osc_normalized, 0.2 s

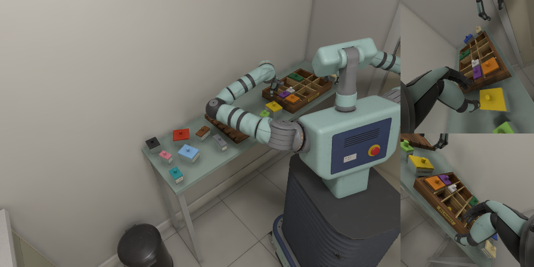R 459 -237 141, 0 0 -100, 92 39 0, 35, tips 12 16 104, 20 64 105, 6 63 105. L 499 62 141, 0 0 -100, -70 71 0, 36, tips 13 -15 105, 20 -63 105, 6 -63 105. Base. Camera -541 634 978, 73 -11 -68, -27 -95 -13

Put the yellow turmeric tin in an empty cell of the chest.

[-0.002, 0.000, 0.001, 0.000, 0.000, 0.000, 0.10, 0.000, 0.000, 0.000, 0.000, 0.000, 0.000, 0.000, 0.000, 0.000, -0.002, 0.000, 0.001, 0.000, 0.000, 0.000, 0.12, 0.000, 0.000, 0.000, 0.000, 0.000, 0.000, 0.000, 0.000, 0.000, 0.001, 0.036, -0.095]
